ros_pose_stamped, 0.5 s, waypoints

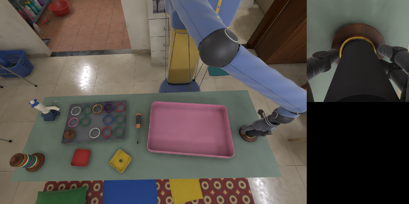R 753 279 37, 0 1 -100, 6 100 1, 67, tips 0 -45 173, 15 44 175, -15 45 175. Base. Camera 997 -295 914, -48 -3 -88, 1 100 -4
pose: {position: {x: 0.7532, y: 0.2791, z: 0.0366}, orientation: {x: 0.030, y: 1.000, z: 0.007, w: 0.002}}
gripper: {position: 0.0667}
thumb: {thumb_x: 0.0000, thumb_y: -0.0446, thumb_z: 0.1729}
index: {index_x: 0.0152, index_y: 0.0444, index_z: 0.1750}
middle: {middle_x: -0.0152, middle_y: 0.0447, middle_z: 0.1752}
base: {forward: 0.0000, left: 0.0000, turn_left: 0.000}

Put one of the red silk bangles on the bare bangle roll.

pose: {position: {x: 0.7524, y: 0.2713, z: 0.1577}, orientation: {x: 0.024, y: 1.000, z: 0.008, w: 0.000}}
gripper: {position: 0.0676}
thumb: {thumb_x: 0.0000, thumb_y: -0.0456, thumb_z: 0.1735}
index: {index_x: 0.0152, index_y: 0.0440, index_z: 0.1747}
middle: {middle_x: -0.0152, middle_y: 0.0436, middle_z: 0.1743}
base: {forward: 0.0000, left: 0.0002, turn_left: 0.000}
